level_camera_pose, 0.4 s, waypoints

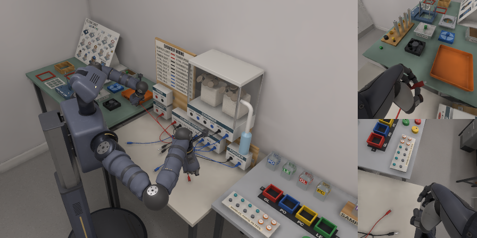R 67 1074 1028, -8 85 51, 42 50 -76, 9, tips 18 30 106, 18 64 108, 7 43 74, -10 40 66, -22 39 60. L -253 1184 1733, 32 81 49, 94 -33 -7, 0, tips 18 -36 105, 18 -57 108, 6 -45 63, -10 -42 56, -22 -42 51. Base. Camera 2133, 1 61 79, 100 -1 0
R517769507492585551542550424009t500500500i500500500m500500500r500500500l500500500 L437796683532581549594467493000t500500500i500500500m500500500r500500500l500500500 B500500500

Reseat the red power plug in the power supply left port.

R517768507492585551542550424009t500501500l501501500 L424781694524569568579446527000t504475482i506525481l501500500
